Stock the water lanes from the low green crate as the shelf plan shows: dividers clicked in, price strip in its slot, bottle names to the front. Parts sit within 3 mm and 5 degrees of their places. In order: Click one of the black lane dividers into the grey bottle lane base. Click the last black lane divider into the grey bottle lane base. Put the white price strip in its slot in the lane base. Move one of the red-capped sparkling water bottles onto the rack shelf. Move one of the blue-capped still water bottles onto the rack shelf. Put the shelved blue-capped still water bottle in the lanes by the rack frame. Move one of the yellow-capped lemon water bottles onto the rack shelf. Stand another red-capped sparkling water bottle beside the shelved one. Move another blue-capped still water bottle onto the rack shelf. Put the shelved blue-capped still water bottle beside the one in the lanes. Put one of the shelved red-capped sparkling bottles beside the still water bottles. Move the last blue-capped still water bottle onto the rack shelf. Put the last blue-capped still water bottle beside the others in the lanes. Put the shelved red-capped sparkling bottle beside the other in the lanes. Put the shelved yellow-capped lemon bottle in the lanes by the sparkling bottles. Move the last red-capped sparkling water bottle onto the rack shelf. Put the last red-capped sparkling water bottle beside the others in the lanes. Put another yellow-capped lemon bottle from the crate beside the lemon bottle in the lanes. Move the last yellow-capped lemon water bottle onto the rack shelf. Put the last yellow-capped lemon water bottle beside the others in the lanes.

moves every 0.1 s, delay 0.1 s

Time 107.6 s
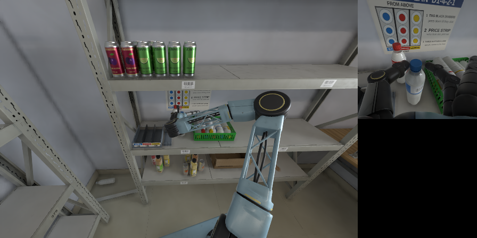C534 R504623449521522595598499478039t500467676i530624658m500530678r470625657e592561356 E485534

R497501501
R496502501t500502500m500498500
Rt500506500m500494500
Rt500509500m500491500
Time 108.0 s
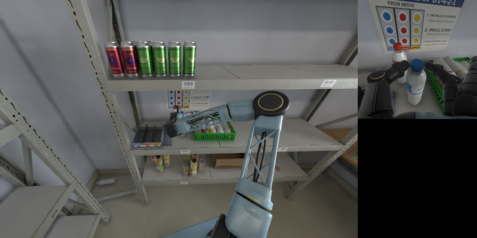C534 R503623450521523595598499478040t500467676i530625657m500530678r470624658e591561356 E485534

Rt500511500m500489500
Rt500502500m500498500r500500499
Rt500509497i500496503m500484494r500498501
Rt500520491i500493506m500467484r500495504
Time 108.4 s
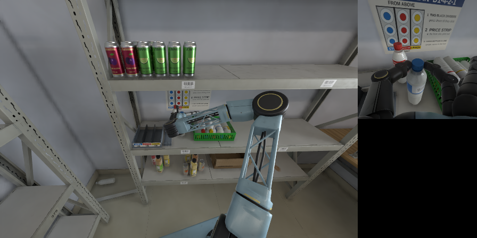C534 R503623450521523595598499478026t500474676i530625657m500524679r470624658e591562357 E485534

Rt500529486i500493506m500456475r500494505
Ri500492506m500458477r500494504
Rt500529487i500492506m500456477r500495504
Ri500492506r500496503
